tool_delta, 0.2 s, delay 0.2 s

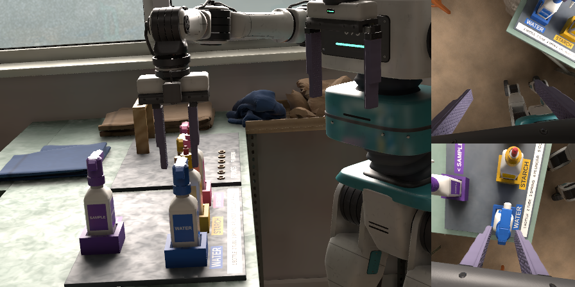R -93 396 1293, 0 100 0, 100 0 -3, 47. L 209 277 1241, 0 100 0, -57 0 82, 128. Base. Camera 610, -2 27 96, 100 6 0

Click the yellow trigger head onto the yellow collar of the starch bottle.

R562494465500500500503 L500500500 B500500500
